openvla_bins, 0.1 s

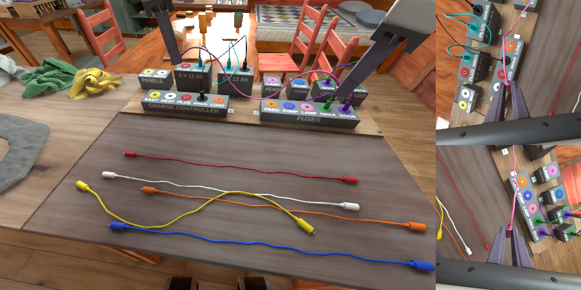R 251 -114 329, 5 42 91, 64 -71 30, 13. L -105 -220 418, 7 44 89, 30 85 -44, 13. Base. Head 0 49. Camera 378, 0 -66 -75

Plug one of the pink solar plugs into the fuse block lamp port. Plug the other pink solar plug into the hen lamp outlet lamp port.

132 119 134 136 126 138 0 145 122 133 132 132 117 0 128 128 128 128 128
